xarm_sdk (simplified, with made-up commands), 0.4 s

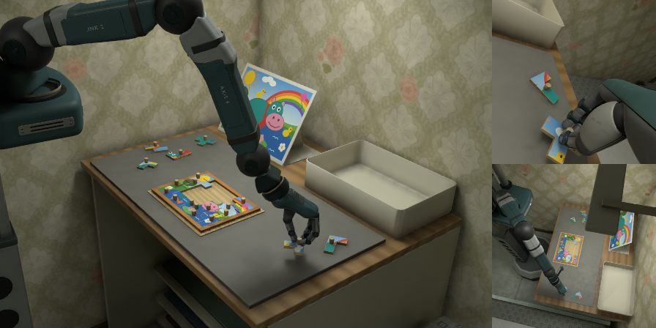R 549 -352 73, 3 3 -100, 76 -65 0, 4, tips 15 35 124, 21 54 126, 4 54 125. Camera -152 -1271 850, 46 77 -45, 86 -50 2
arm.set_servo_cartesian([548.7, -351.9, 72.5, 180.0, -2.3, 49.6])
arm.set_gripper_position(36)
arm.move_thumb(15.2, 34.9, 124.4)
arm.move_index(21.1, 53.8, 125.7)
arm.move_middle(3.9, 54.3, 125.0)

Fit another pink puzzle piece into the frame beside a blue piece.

arm.set_servo_cartesian([545.9, -253.9, 80.2, 180.1, -1.8, 58.7])
arm.set_gripper_position(0)
arm.move_thumb(15.8, 40.3, 122.9)
arm.move_index(20.7, 50.1, 124.4)
arm.move_middle(4.0, 53.4, 124.6)
